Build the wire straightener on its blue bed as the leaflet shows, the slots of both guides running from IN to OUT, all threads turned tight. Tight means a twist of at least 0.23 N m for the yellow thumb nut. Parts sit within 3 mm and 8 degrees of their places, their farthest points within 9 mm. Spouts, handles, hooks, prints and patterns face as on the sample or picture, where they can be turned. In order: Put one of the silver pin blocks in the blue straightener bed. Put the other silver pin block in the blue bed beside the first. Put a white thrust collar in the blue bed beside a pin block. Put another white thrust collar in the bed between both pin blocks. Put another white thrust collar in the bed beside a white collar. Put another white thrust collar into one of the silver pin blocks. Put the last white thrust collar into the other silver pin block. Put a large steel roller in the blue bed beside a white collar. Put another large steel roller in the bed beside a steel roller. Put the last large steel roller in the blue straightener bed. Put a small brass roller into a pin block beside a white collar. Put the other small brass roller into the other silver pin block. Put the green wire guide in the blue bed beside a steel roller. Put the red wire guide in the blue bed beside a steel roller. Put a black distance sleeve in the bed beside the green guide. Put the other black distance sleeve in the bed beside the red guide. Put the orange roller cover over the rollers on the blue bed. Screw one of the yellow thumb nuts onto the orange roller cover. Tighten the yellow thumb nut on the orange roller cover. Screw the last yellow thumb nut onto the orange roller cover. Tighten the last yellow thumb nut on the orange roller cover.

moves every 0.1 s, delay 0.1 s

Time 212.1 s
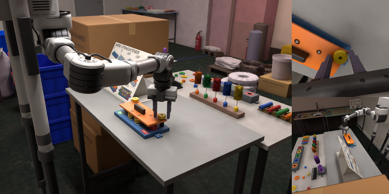C522 R517621496500600500600500495042e460552425

R500500500500448500460
R500500500500460500460e501496500
R500500500500474500460
R500500500500487500500
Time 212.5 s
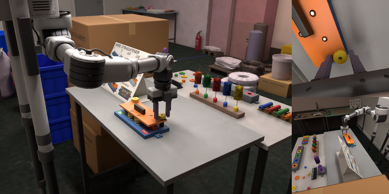C522 R517621496500600500586500552039e461550425

R500499500500496500461
hold
hold
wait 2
R500500500500521500500
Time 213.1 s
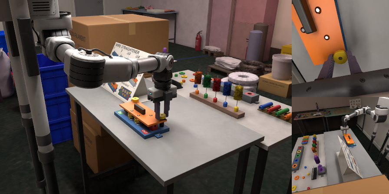C522 R517621496500600500584500555032e461549425

R500500500500542500500
R500500500500552500500e498511500
R500500500500552500500
R500500500500552500500
